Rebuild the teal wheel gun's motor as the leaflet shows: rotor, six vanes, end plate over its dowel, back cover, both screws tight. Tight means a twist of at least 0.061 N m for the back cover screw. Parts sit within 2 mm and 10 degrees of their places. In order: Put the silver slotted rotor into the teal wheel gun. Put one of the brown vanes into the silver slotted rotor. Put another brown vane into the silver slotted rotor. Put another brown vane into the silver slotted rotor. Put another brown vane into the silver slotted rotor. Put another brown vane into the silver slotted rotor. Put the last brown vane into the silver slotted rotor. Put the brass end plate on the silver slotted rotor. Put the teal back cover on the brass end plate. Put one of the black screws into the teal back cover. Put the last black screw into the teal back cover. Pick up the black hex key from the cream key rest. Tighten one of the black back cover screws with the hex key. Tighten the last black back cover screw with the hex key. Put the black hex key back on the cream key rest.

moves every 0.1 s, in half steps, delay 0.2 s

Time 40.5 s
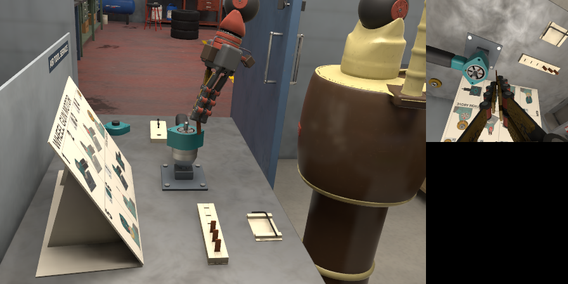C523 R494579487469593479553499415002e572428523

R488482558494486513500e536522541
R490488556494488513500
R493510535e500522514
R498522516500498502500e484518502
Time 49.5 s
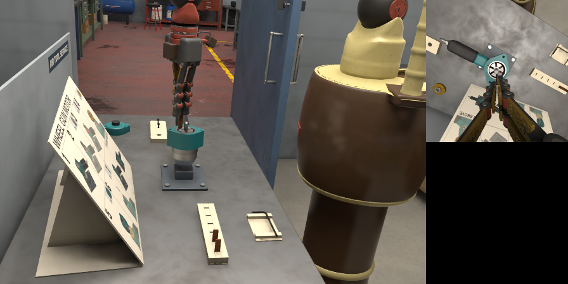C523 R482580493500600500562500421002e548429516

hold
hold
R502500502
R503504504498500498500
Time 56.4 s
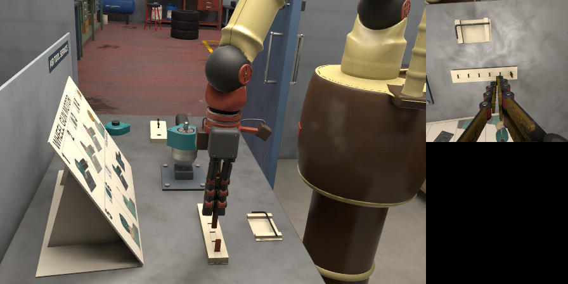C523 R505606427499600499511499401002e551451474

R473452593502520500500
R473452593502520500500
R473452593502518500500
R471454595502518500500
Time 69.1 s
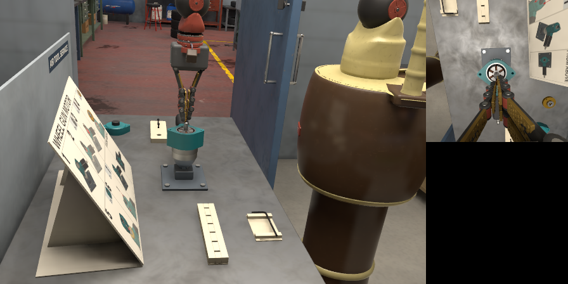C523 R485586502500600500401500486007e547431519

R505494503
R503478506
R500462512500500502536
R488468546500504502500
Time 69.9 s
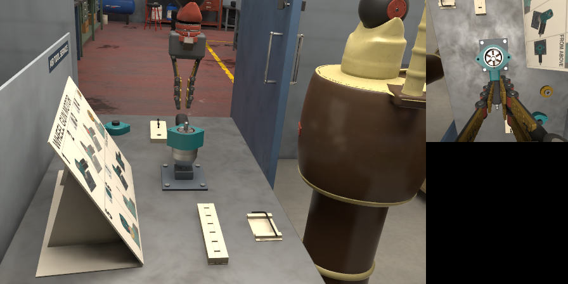C523 R482581514500600500401500489016e548428525

R465508598500510500500
R452514592502508502500
R441522581502508502500
R425532559502510500500
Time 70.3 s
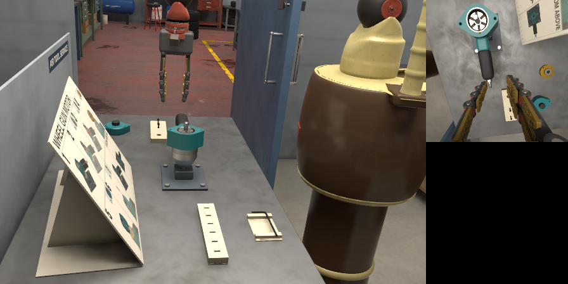C523 R474583536500600499400500497048e543431536

R412540537502510500500
R407544511502510502500
R408544491503510504500
R410544476501510504500
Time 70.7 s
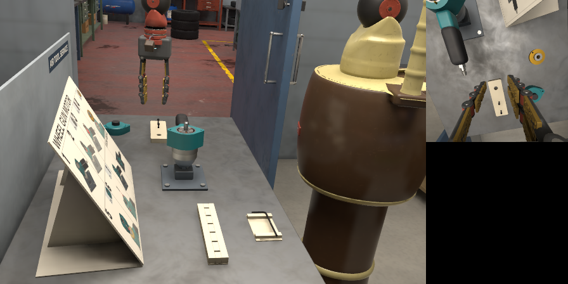C523 R454593547501600499400501505048e528447543

R411544470500510502500
R411544468500508502500
R411546468501508504500
R421548473499508504500
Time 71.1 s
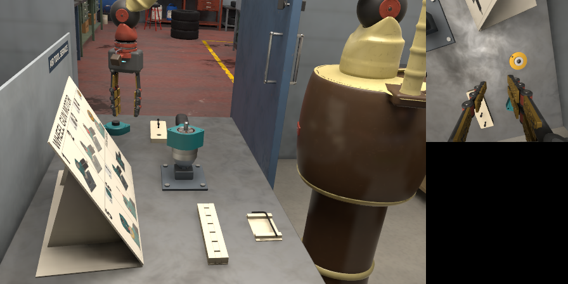C523 R437602543502600500401502511048e518460541

R438548478498508502500
R464544485
R487536492
R499518496501500504500
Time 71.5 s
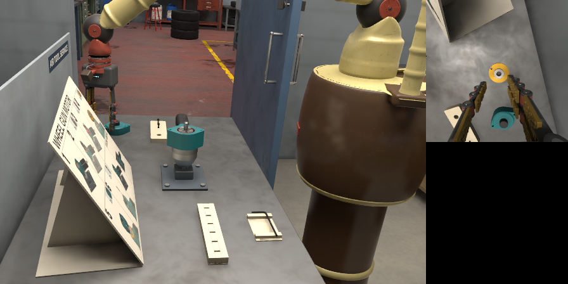C523 R421613538502600500402502517048e509481538

R502502498
hold
R502498502
Re490512501
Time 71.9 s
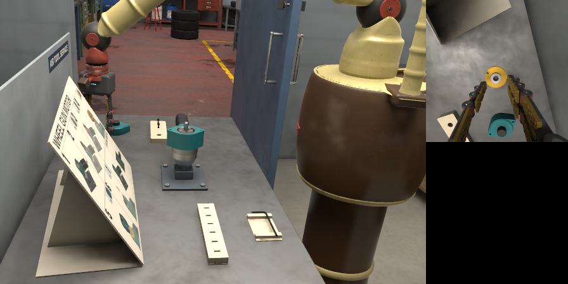C523 R420617537500600500402500517048e507486537

hold
R504500499500504500500
R506508497500514500500
R505516495500520502491
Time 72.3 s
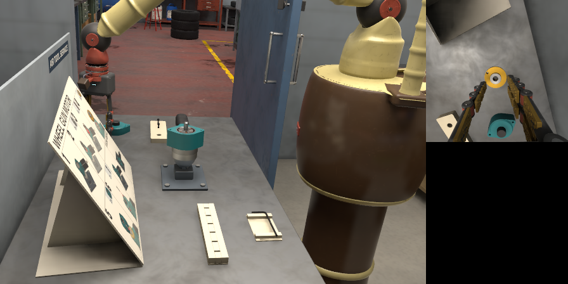C523 R419617537500600500402500518048e507486538

R505524495500522502500
R503524495498518500500
R504524497
R502516502
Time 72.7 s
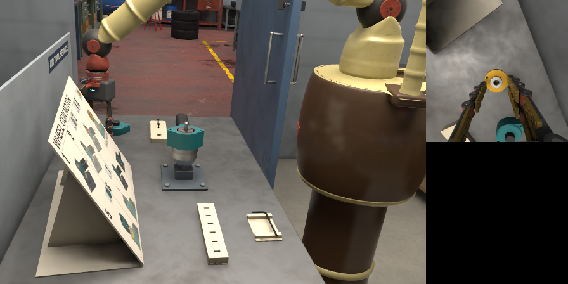C523 R420622535500600500405500532048e507488537

hold
hold
hold
hold
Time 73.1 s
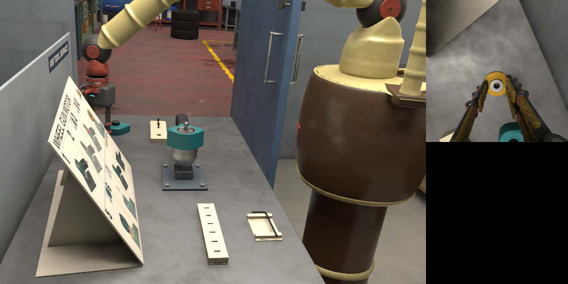C523 R420625535500600500406500533039e506492537

hold
R504498501500500500476
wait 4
R502496502500500502500
hold
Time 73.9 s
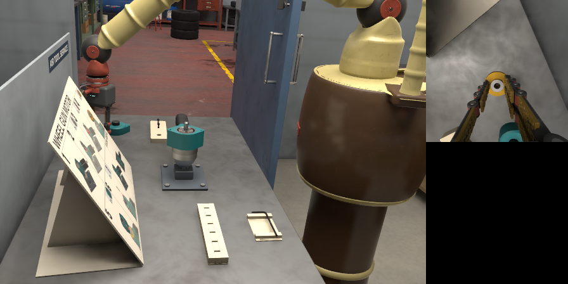C523 R420625535501600500406501533030e506492537

hold
hold
hold
R502486502
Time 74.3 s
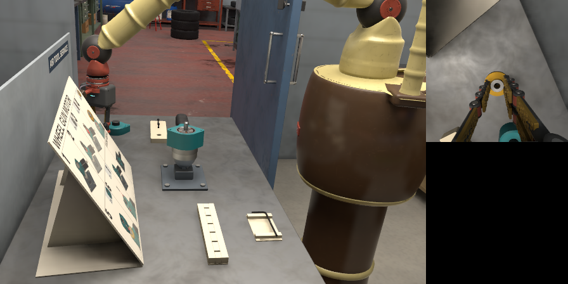C523 R420625535500600500406500534028e506492537

R504466501
R519444509500490500500
R545430522500472500500
R570428535500458500500
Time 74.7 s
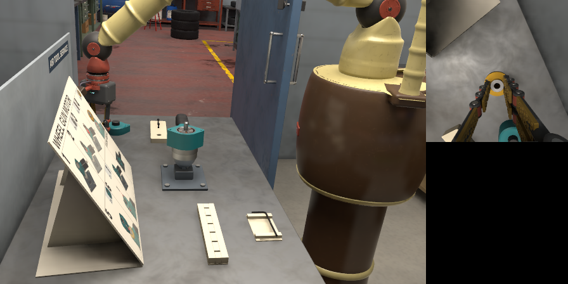C523 R421620536500600500405500531028e507485537

R583432541500450498500
R587440542502446498500
R587442542502444498500
R586442540501442496500
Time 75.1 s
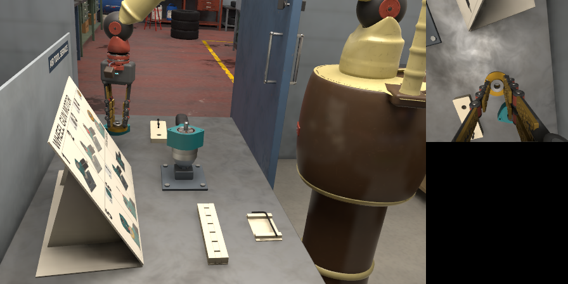C523 R435608542499600500400499501028e514468540

R587442542501442496500
R588440540500444498500
R590438534500444498500
R592438521502444498500
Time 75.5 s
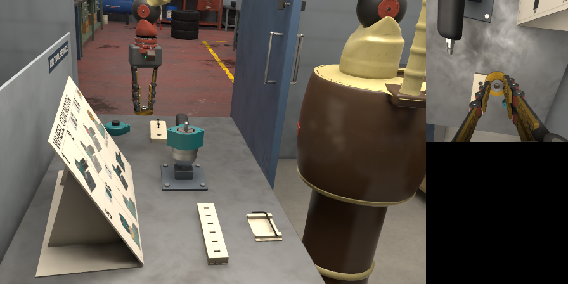C523 R454596551499600500409499459028e525450545

R591440499502444498500
R583444472501440496500
R571452442501436496500
R553464418500434498500
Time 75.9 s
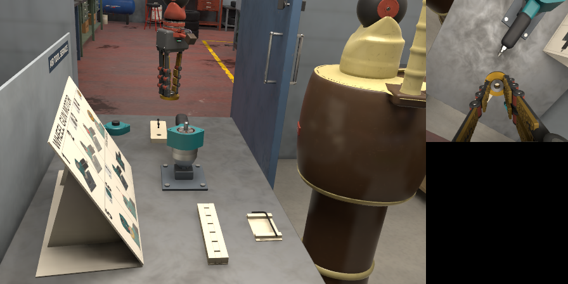C523 R473583553499600500434499425028e540434546

R537476402500432498500
R525486393500432498500
R517490391500432498500
R513492393500432498500
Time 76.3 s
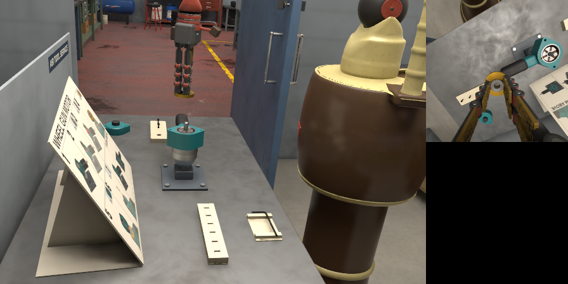C523 R483577535499600501478500403028e550425538

R511492393498432498500
R511494395498434500500
R512498399498438500500
R509510422498452500500
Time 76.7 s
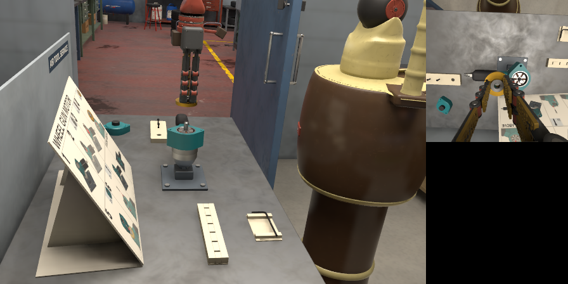C523 R485576512500600501528501404028e552424526

R504524457498476500500
R502524486
hold
Re481502493
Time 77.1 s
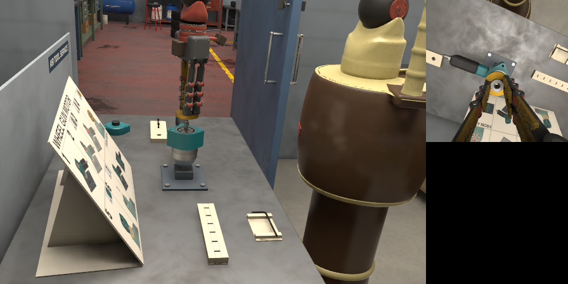C523 R487581497500600500553500415028e550428518

R504494499
hold
hold
hold
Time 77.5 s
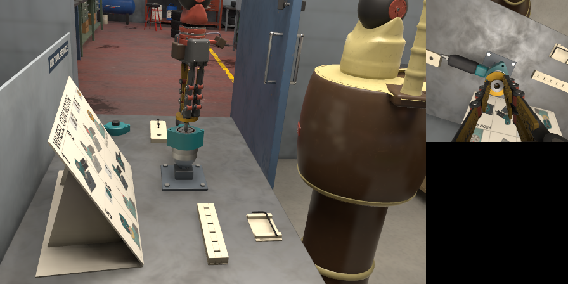C523 R487581497500600500553500415028e550427517

hold
R501500504500500498500
R500504502
R500508500
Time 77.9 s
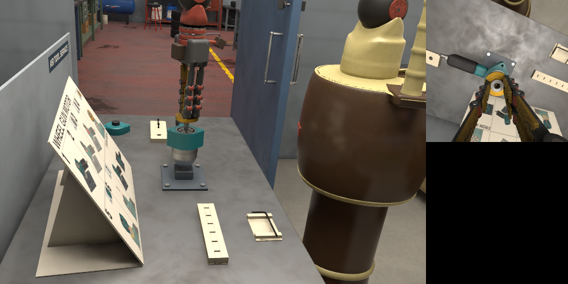C523 R487581497500600500553500415028e549427517

R502506500
R504506501
R505506503
R503508504
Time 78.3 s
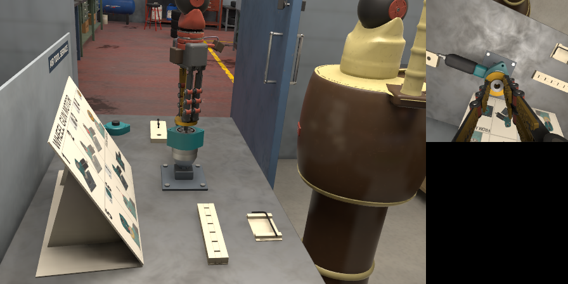C523 R486583497501600500553500415028e548429517

R502508502
R502506502
R502504502
R502506502
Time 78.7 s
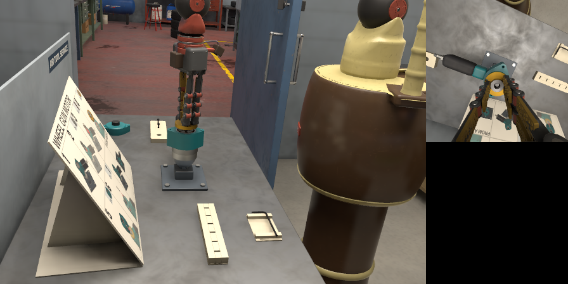C523 R486586497501600500553500415028e546431516

R502506502
R502506502
R502506502
R502496502
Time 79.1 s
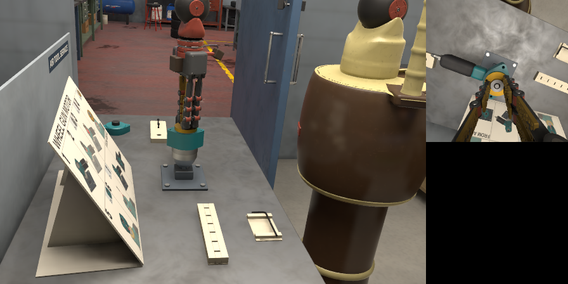C523 R486588497501600500553500415028e545432516

hold
hold
hold
hold
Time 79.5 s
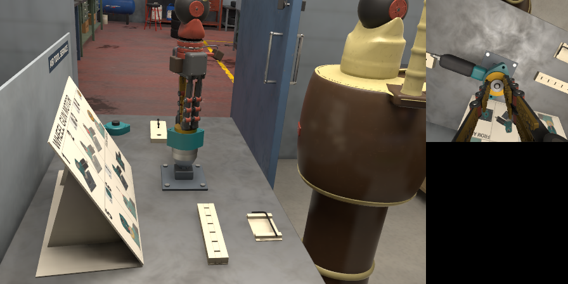C523 R486589497501600500553500415028e545432516

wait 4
R505494503
hold
hold
hold
R502498502500500500515
R502498502500500500514
hold
hold
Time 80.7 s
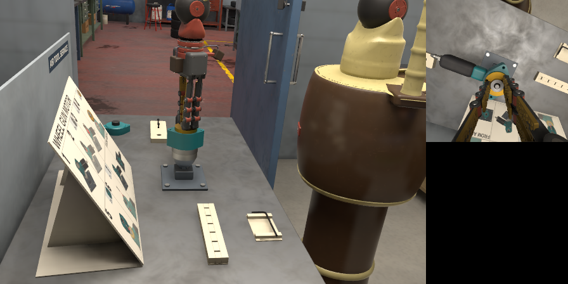C523 R486589497501600500553500415028e545432516

hold
hold
hold
hold
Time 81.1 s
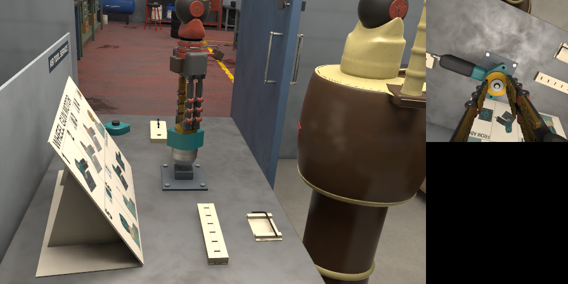C523 R486588497501600500553500415043e545432516

R503486504500500500540
R501468506500500500540
R485462524499504504540
R461470556498512512540
R442482579496516517540
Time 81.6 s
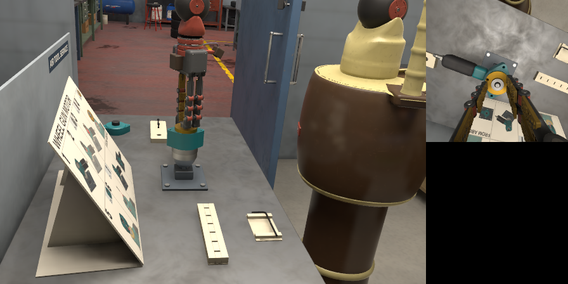C523 R486585498500600500553500415043e547429518

R435486586496518517540
R434490588497518519535
R433492586497518519500
R435496586497518519500
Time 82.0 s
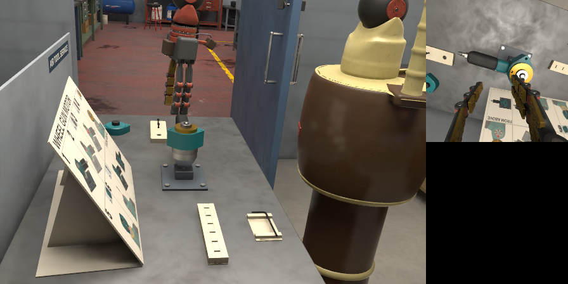C523 R475582512491600498543502410070e546429526

R435502586497518519500
R438512588497520519500
R435520586497520521500
R437528584497518521500
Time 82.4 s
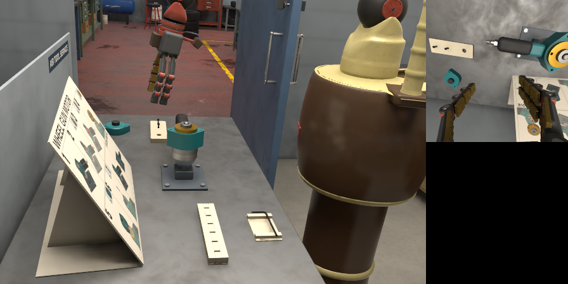C523 R459582533476597497529504404096e541432538

R439534581497518521500
R441540581495518521500
R442544579495518521500
R442546579497518521500
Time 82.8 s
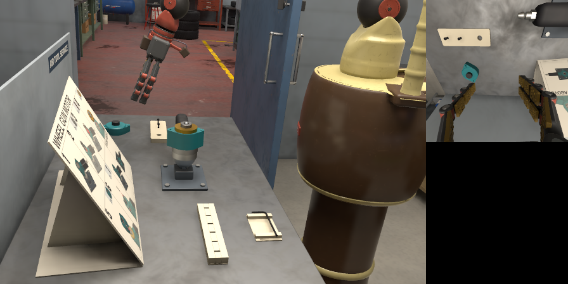C523 R446588549464593498516504401096e536439545

R442546579497518521500
R448548572497518519500
R454550563496516517500
R468548543498510512500
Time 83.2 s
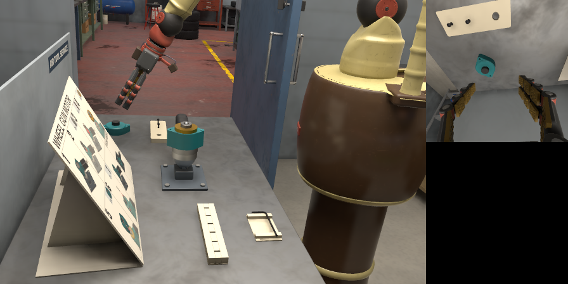C523 R432600568450587501500501400096e534462555

R485544522
R497530506
hold
hold
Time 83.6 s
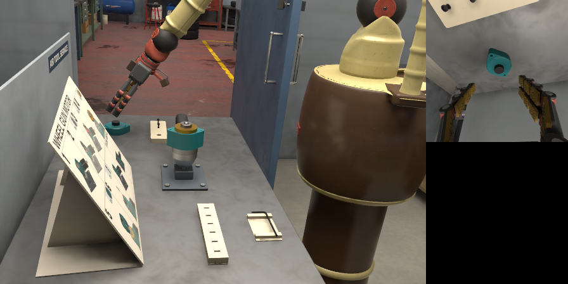C523 R426611576445584503494499400096e535476557

hold
R502498500500500502500
hold
hold
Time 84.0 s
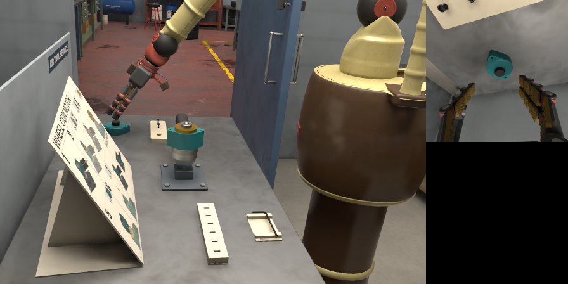C523 R426612576445583503494500400096e535476557

hold
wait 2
R504496497
hold
hold
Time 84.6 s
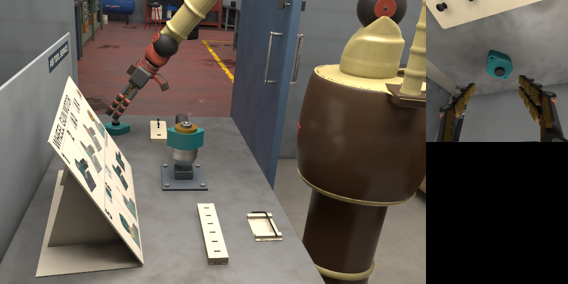C523 R426612576444583503494500400096e536477557

hold
R502516498
R501536494500500500486
R503546492
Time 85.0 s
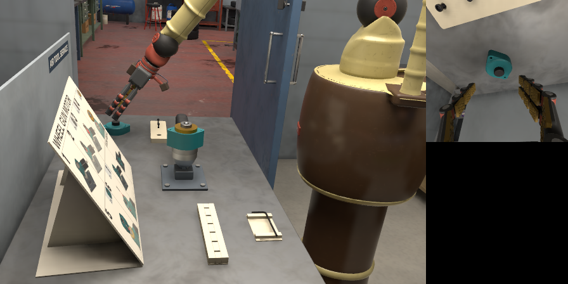C523 R425612575444583503494500400096e535478557

R501540494
R504536497
R504528499
R504516499
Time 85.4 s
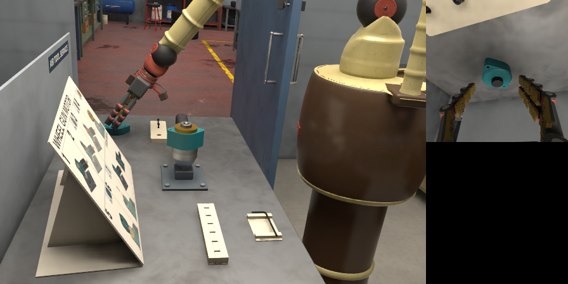C523 R425622574445583503494500400094e534487556

hold
hold
hold
R504496501
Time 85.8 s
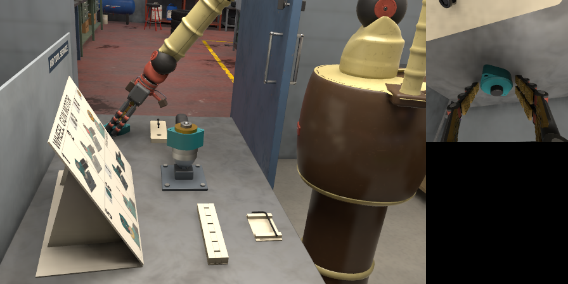C523 R425625574445583503494500400082e534490556

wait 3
R502496502500500500473
hold
R504498499
R504498499
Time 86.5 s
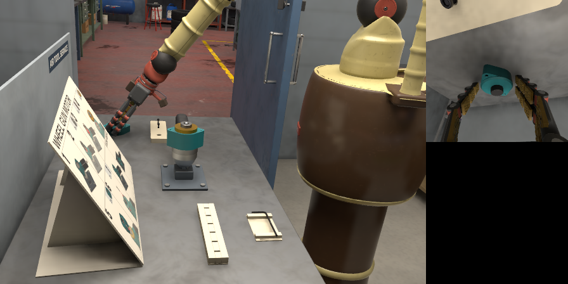C523 R425625574445583503494500400082e534489556

hold
hold
hold
hold
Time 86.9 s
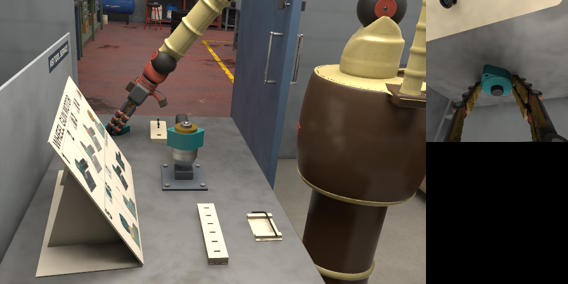C523 R425625574445583504494500400069e534489556

hold
hold
hold
hold
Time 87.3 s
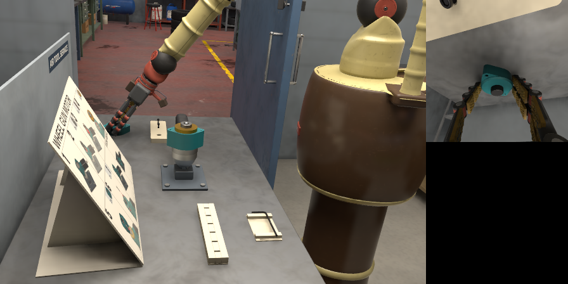C523 R425625574445583503494500400069e534489556

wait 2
R504492501
R504474499
R509452493500500498500e503470495
R528438470499502492500
R551438448500504486500
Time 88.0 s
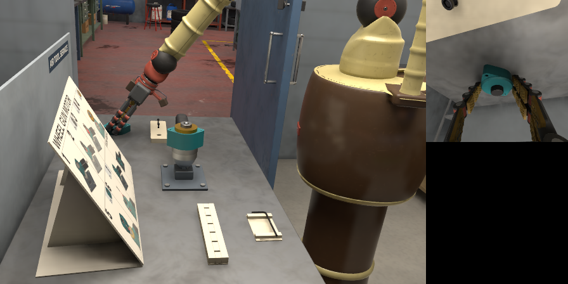C523 R425622573445583503494500400069e536486555

R558440435499506482500
R563450429497506478500e459394465
R568454424495508477500
R579444418496508474500
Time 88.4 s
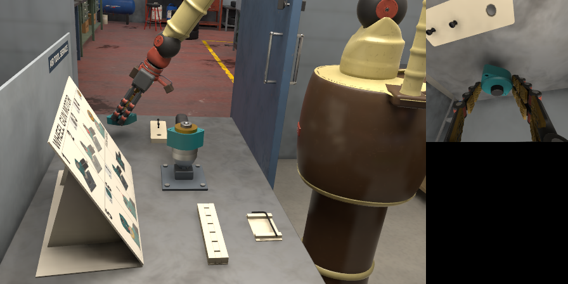C523 R434610562453588505491500400069e530463550

R583436416498508474500
R575444419498508474500
R570452421497508478500
R566454422498508486500
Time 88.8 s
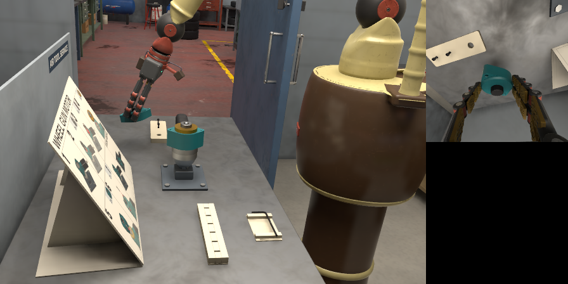C523 R447601548466594505486500401069e535451542

R566454422500508500500
R568454422502508514500
R570456423505506520500
R566460426505506522500
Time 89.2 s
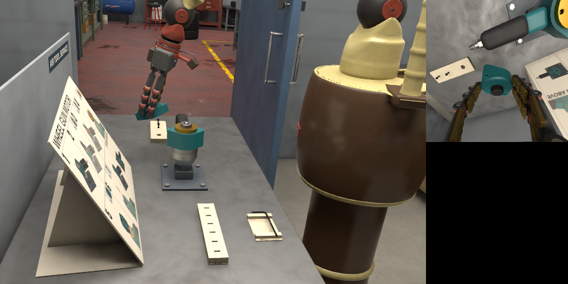C523 R462591528473596507479501402069e550439530

R564462424503508522500
R564462422503508522500
R564464424503508522500e582506478
R562470427503506520500
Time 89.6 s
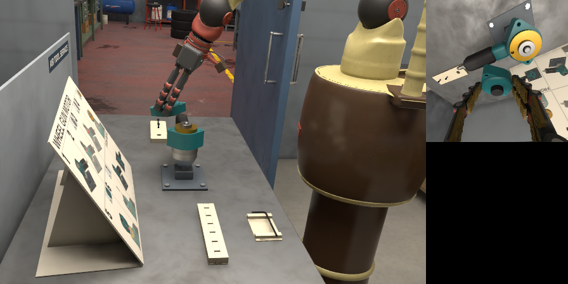C523 R475583513459591512475501403069e568439524

R547492445502504514500
R526516472
R509522493
R502510502
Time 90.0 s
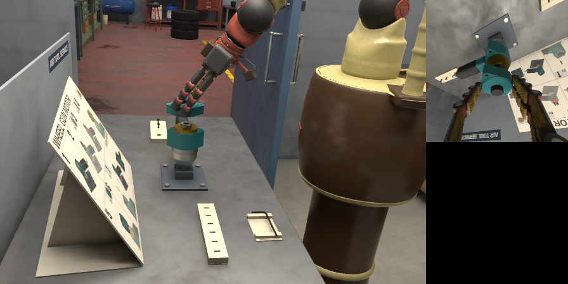C523 R487578498447583517470501404069e585441521

hold
hold
hold
hold
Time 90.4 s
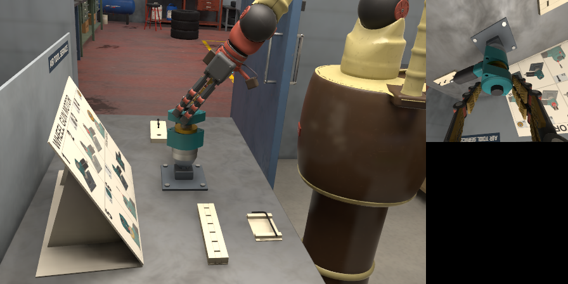C523 R487581497447583516470500404069e585443520

R502498502
R501502504498500500500
R501504506
R501506506e489504493
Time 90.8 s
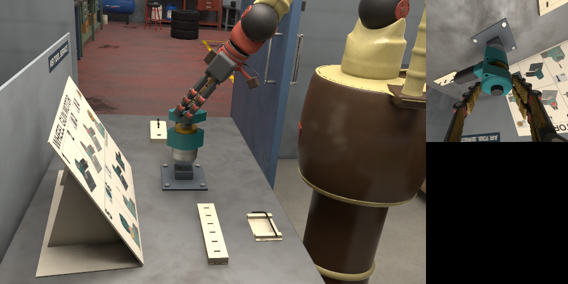C523 R488581497447583516470500404069e585444520

R503506504e487502492
R502506502e489506491
R504508501e491508493
R505506503e491508495
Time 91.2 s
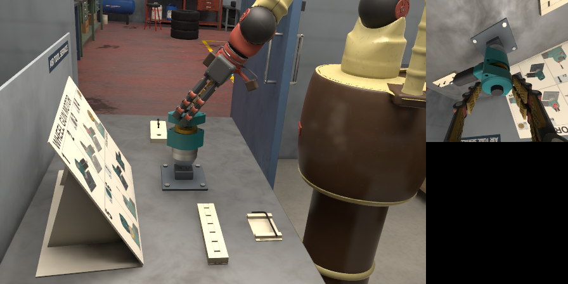C523 R487583497447583516470499404069e583444520

R505506503e491506495
R502506502e487506494
R502506502e487506492
R502506502e487504492
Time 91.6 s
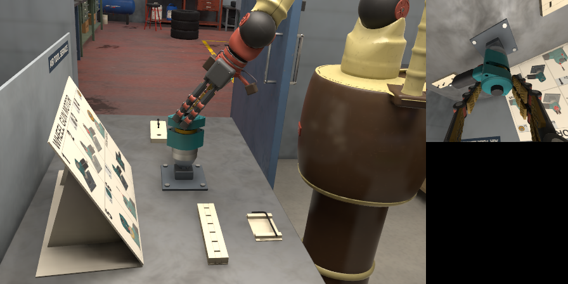C523 R488586497447583516470499404069e582446519

R502506502e487506492
R502506502e489508493
R504504501e493508495
R504500501e494504497
